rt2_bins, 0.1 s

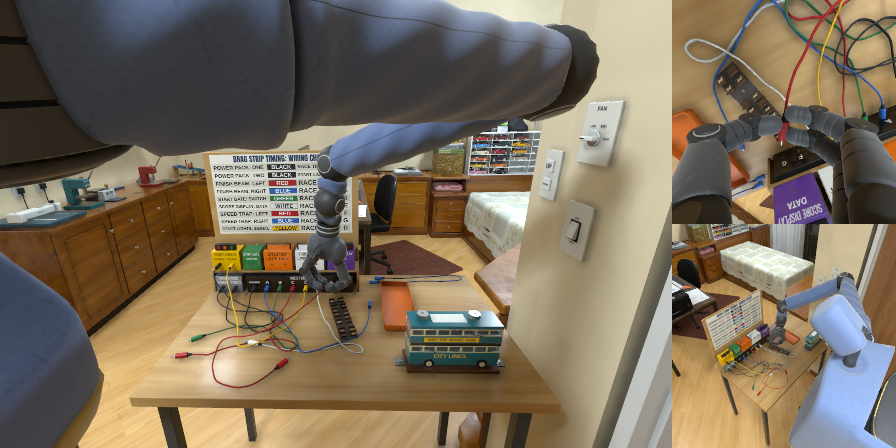R 662 -419 107, 13 8 -99, 51 85 14, 3, tips 0 -14 159, 15 10 160, -15 13 161. Base. Camera -122 -425 556, 95 -4 -31, -5 -100 -2

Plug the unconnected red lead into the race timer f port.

0 143 125 122 132 126 150 255 128 128 128 128 128 128 128 128 128 128 128 128
